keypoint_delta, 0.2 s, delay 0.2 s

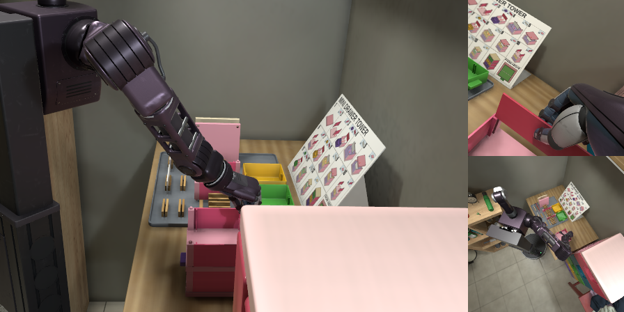R 52 567 961, 9 96 26, 98 -13 13, 0, tips 12 32 104, 19 44 105, 6 43 106, -9 35 48, -18 35 44. Base. Camera 1525, 2 42 91, 100 -5 0

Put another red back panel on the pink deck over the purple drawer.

R500506500500500500500500500t500507497i499497499m500495497r500500500l500500500 B500500500
